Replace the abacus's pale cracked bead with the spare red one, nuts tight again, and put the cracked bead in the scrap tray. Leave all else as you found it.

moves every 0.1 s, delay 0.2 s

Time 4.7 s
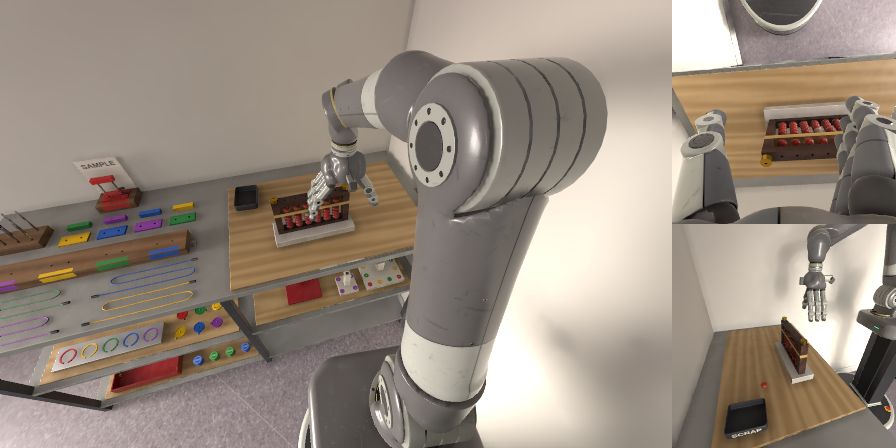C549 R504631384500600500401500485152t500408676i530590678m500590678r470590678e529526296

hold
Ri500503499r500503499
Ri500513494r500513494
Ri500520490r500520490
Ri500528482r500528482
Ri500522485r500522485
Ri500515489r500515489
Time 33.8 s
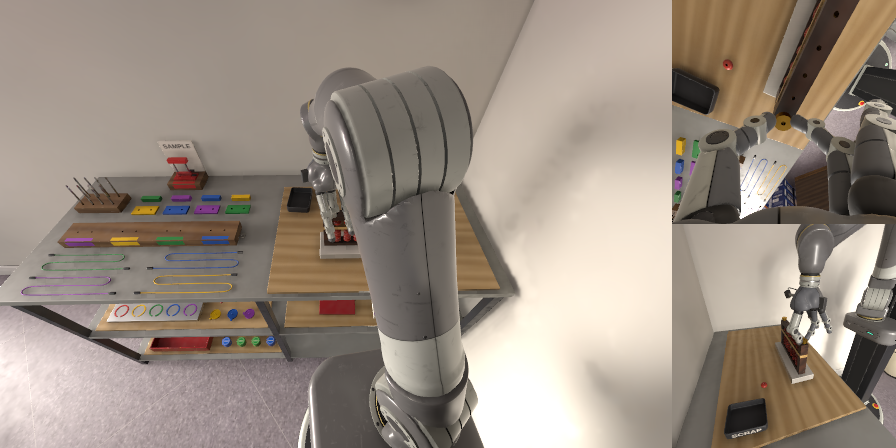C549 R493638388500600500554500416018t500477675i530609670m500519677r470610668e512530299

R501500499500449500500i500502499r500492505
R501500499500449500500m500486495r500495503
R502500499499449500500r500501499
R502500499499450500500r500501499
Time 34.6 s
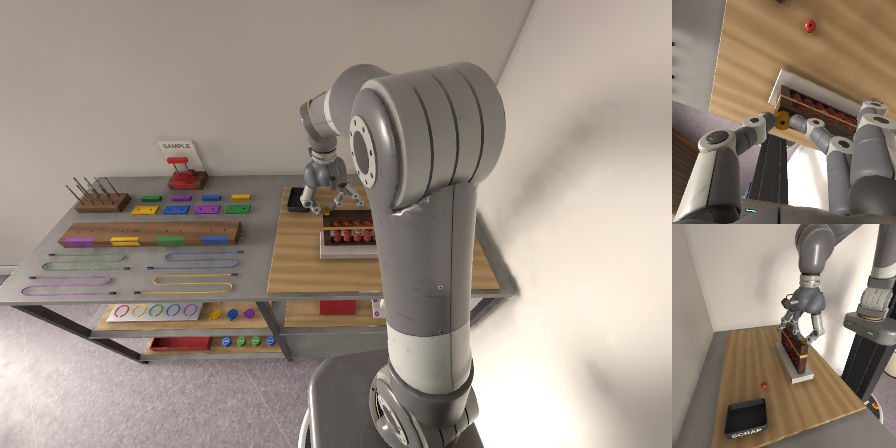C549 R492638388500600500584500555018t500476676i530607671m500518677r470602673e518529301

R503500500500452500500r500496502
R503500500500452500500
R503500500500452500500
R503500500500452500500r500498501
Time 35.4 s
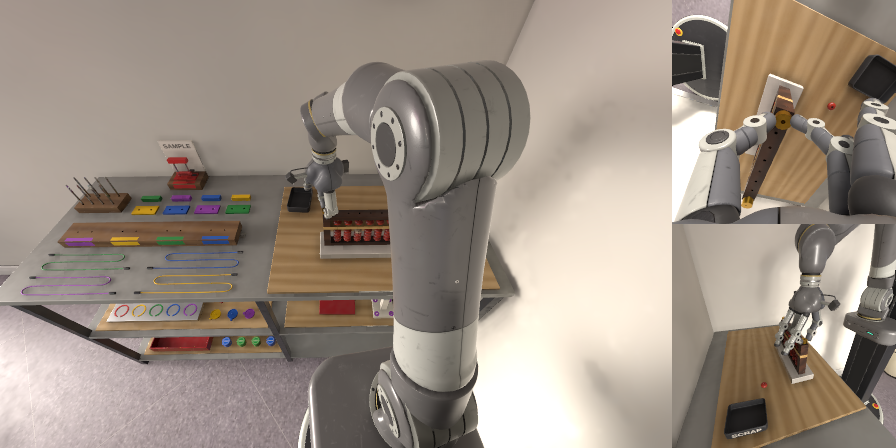C549 R492638387499600500451500587018t500477675i530607671m500519677r470596676e523529302

R503500501501452500500
R503501501501452500500
R503501501500452500500
R502500501500452500500
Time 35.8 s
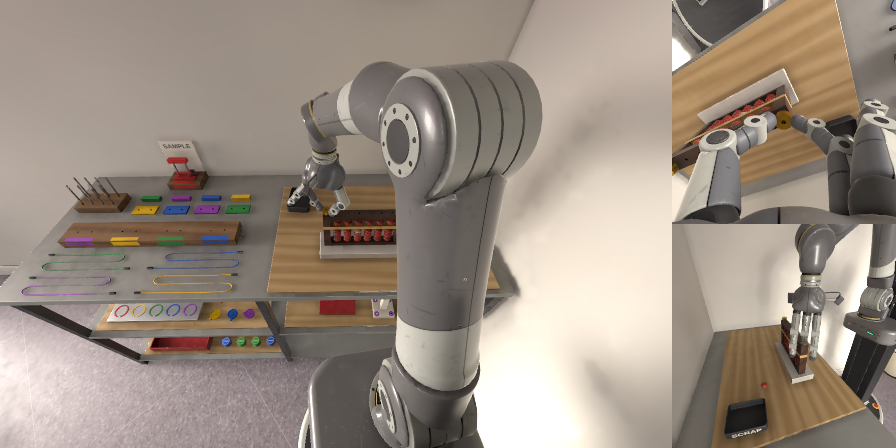C549 R492638387499600500405499530018t500478675i530607671m500520677r470596676e525529303

R502500501500452500500
R502501501500451499500
R501501501500451500500
R501501501500452500500t500507497m500487495r500499500
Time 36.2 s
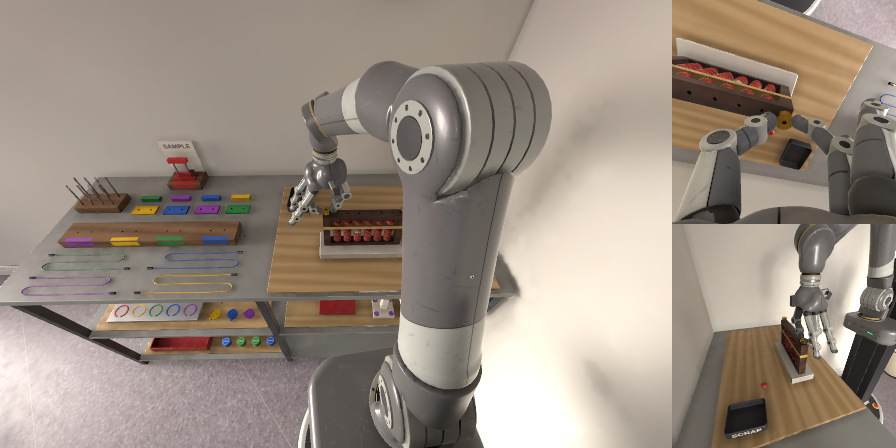C549 R492638387500600499410499457018t500478675i530607671m500520677r470596676e527529304

R501501501500451500500t500503499i500501500m500495499
R501501500500452500500t500499500m500501500r500501500
R501501500500467500500t500498500m500502500r500501500
Rt500497500m500503500
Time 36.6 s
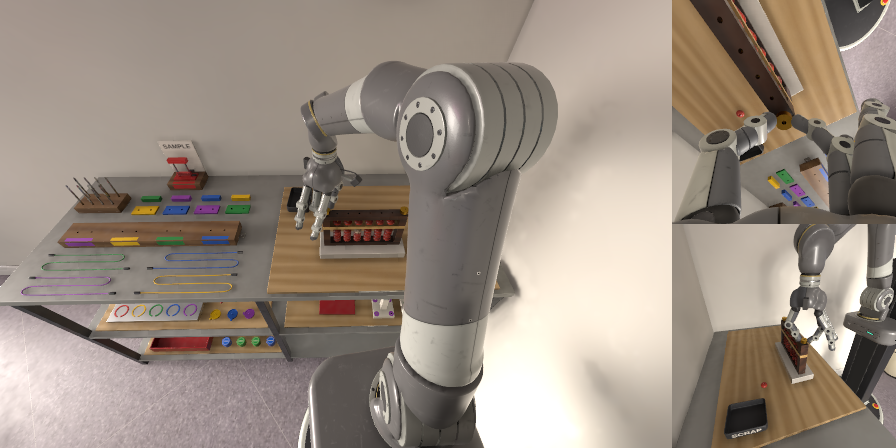C549 R493638387500600499463499407020t500477675i530607671m500521677r470595676e530530305

R500500500500498500500t500496500i500499501m500504500
R500499500500501500500t500495500i500508495m500505500r500513493
R500499500500518500500i500512491r500517490
R499500500501539500500i500508494r500516490
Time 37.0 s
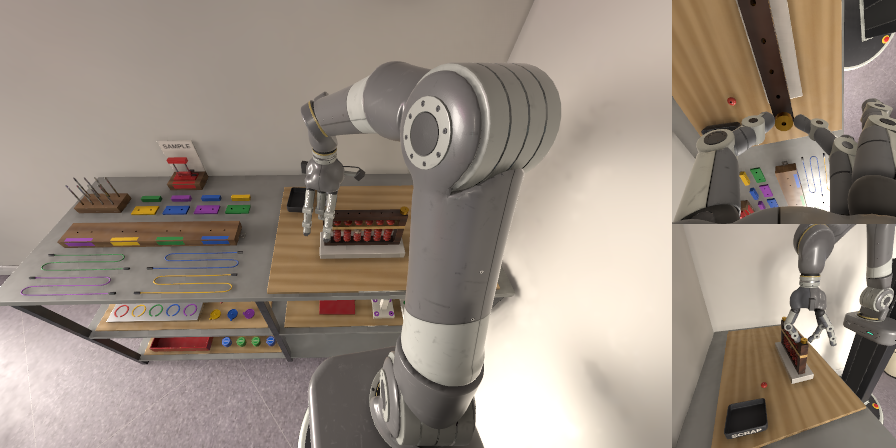C549 R493638387500600499474499404028t500474675i530609670m500525678r470598675e530530305

R499500500501548500500t500498500i500505496r500513490
R500500500500549500500i500505496r500513490
R501500500500548500500r500511492
R500500500500548500500i500505496
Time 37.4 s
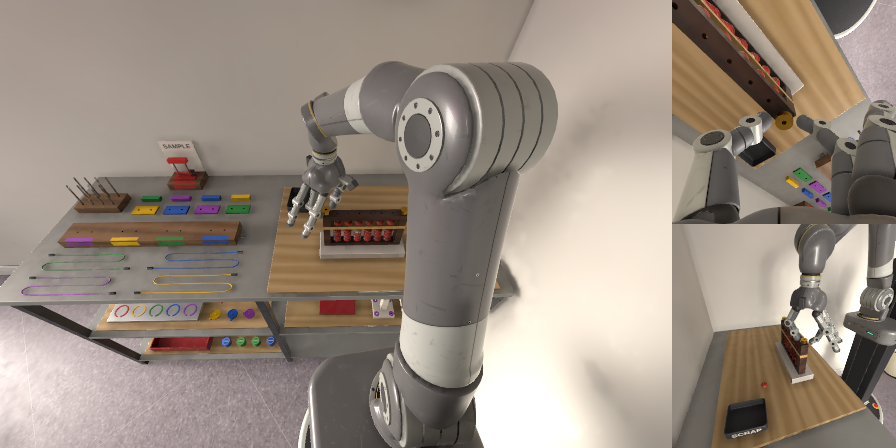C549 R493638387500600500414500449033t500471675i530615665m500528678r470620661e528529304

R500500500500548500500i500505496r500502498
R500500501500548500500i500505496r500501499
R500500501500548500500i500505496
R500499500500548500500i500505495r500504497
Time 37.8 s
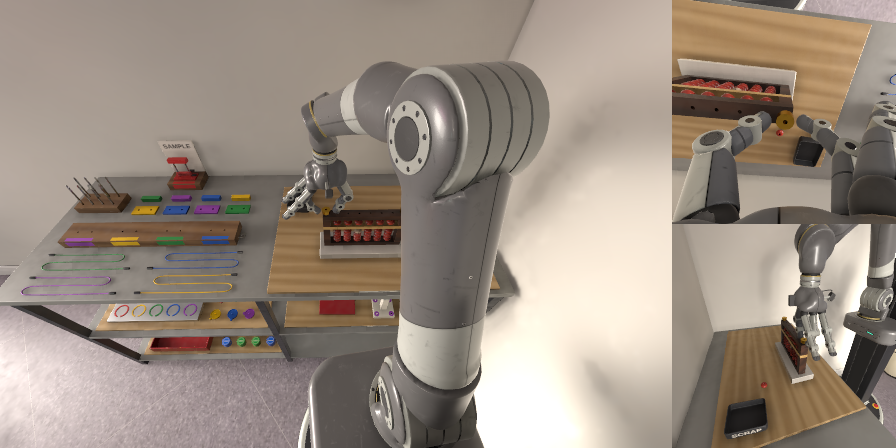C549 R493638387499600500401500512034t500470675i530619662m500528678r470622659e526529303

R500499500500548500500i500504496r500503497
R500500500500548500500i500504496
R500500501500548500500r500501499
R500500501500548500500
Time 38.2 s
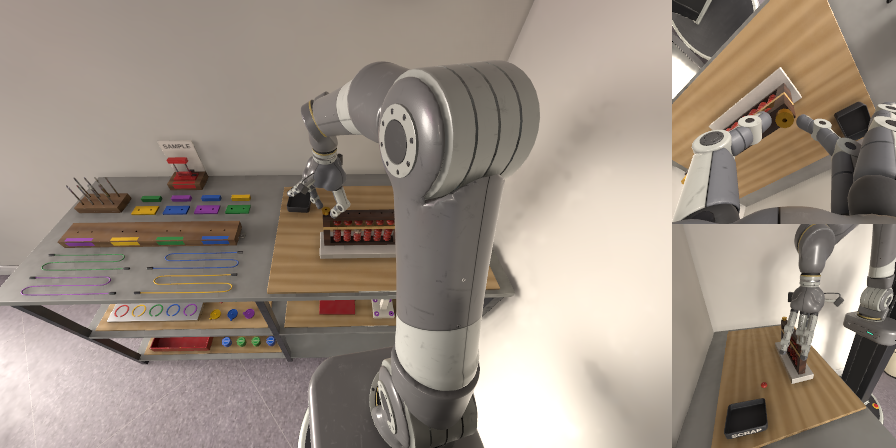C549 R492638388500600500436500577034t500470675i530620661m500528678r470625657e523529303

R500500500500548500500
R501500500500548500500
R501500500500547500500
R500500500500547500500
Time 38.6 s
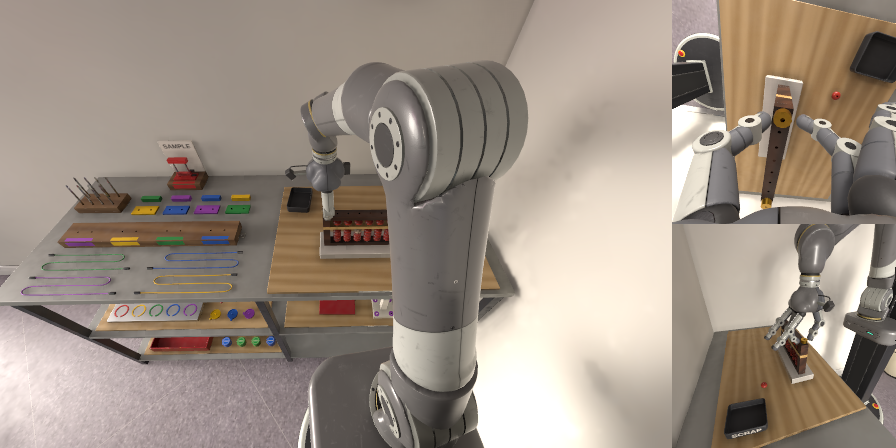C549 R493638388500600500505500600034t500470675i530621661m500528678r470625656e521529302

R500500500500548500500
R501500500500548500500
R501500500500548500500
R500500500500548500500
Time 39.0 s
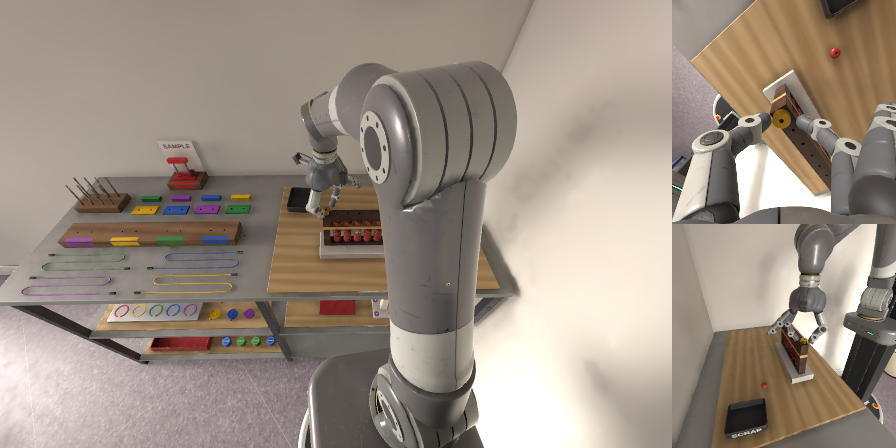C549 R493638388500600500571500570034t500470675i530621660m500528678r470625656e519529301

R500500499500549499500
R500500499500550499500
R500500500500550500500e490500497
R501500500500550500500t500501500i500504496
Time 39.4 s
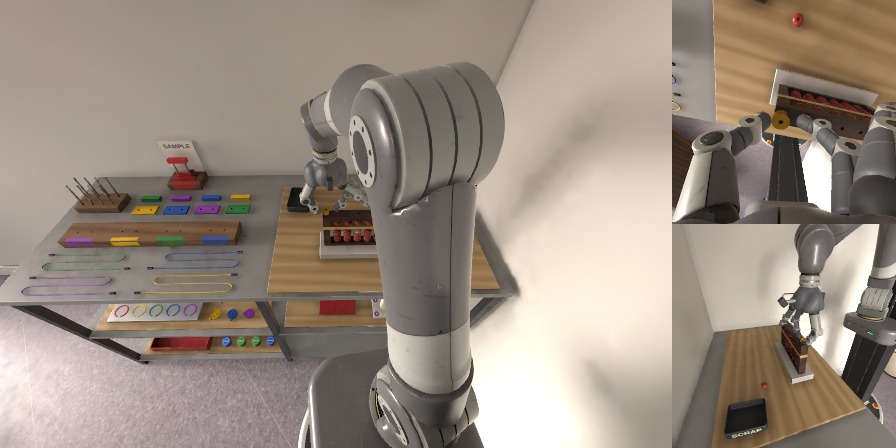C549 R493638388501600500600499501034t500470675i530621660m500528678r470625656e516529301

R500500499500550500500t500504500m500496500
R500500499500550500500
R500499499500550499500t500504500
R500500500500551499500t500504500m500496500
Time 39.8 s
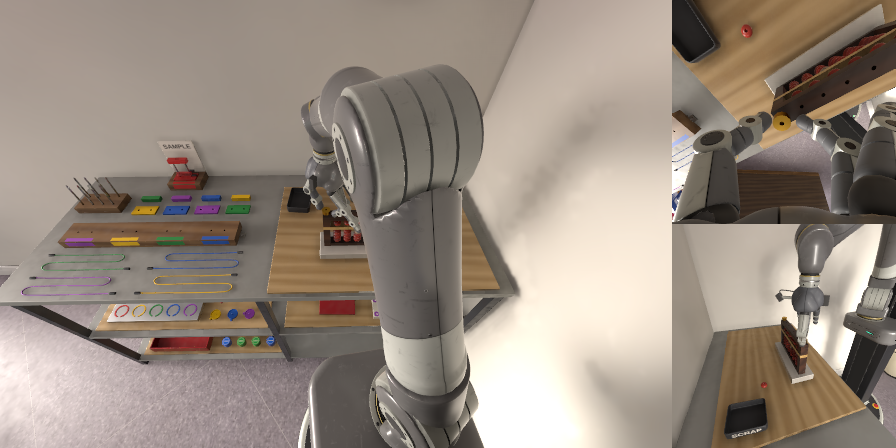C549 R493638387500600499564499424028t500473675i530620661m500525678r470625656e512530299

R500500500500539500500t500504500
R501500500500517500500t500504500m500496500
R501500500t500500501m500500501r500499501
R500500500500500500500t500503499i500503497m500496499r500497502
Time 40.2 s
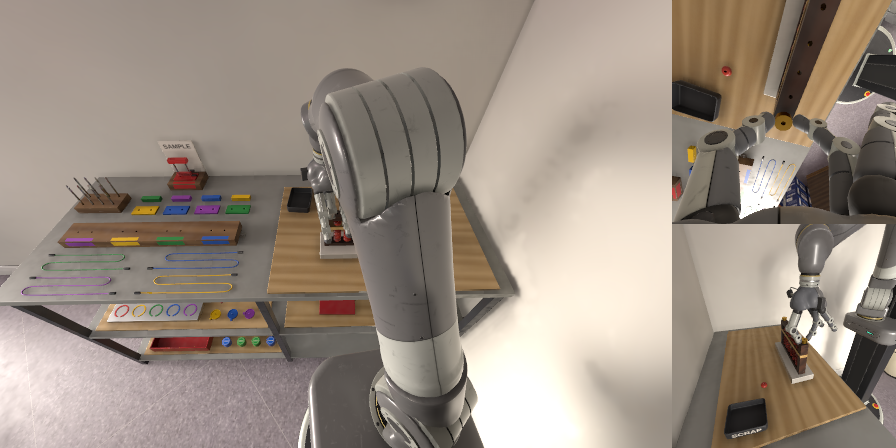C549 R493638387500600499524499403022t500476676i530620661m500521678r470625656e510530299

Rt500507497i500499500m500489496r500493506
Rt500511496i500496503m500484494r500493506
R500500499500488500500i500494504r500492506
R500500500500467500500t500511496i500495503m500485494r500492506
R501500500500453500500i500497502r500492506
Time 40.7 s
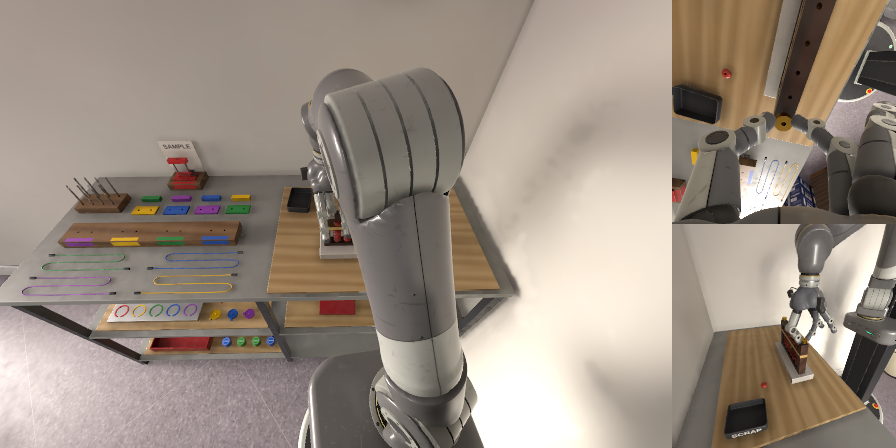C549 R493638387500600499527499404019t500477675i530614666m500519677r470619662e510530299

R501499500500449500500r500492505
R501499499500450500500i500502498m500486495r500492505
R501500499500450500500r500492505
R501500499500449500500i500503498r500492505
